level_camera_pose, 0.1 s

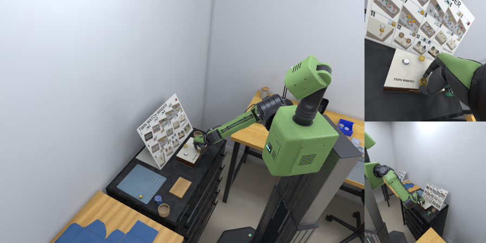R 122 1198 1111, 0 100 1, -61 0 80, 15, tips 15 26 124, 16 66 126, 7 44 69, -10 42 61. Base. Camera 2147, 1 66 76, 100 -2 0
R530800528500600501439500580015t500500500i500500500m500500500r500500500 B500500500

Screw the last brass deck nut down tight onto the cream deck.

R530799528501600501439500580013t489502500i510498500
